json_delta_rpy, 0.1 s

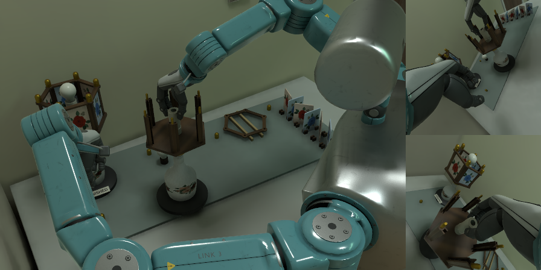R 560 -54 306, 1 0 -100, 98 -22 1, 21, tips 14 30 124, 25 66 126, 6 65 125. L 578 220 312, 0 0 -100, -50 87 0, 34, tips 15 -22 124, 24 -71 125, 7 -71 125. Base. Camera 2 682 927, 43 -67 -60, -86 -51 -5

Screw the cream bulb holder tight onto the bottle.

{"right": {"position": {"x": 0.0, "y": 0.5, "z": -0.1}, "rotation": {"roll": -0.1, "pitch": -0.1, "yaw": -11.6}, "grip": 0.06}}
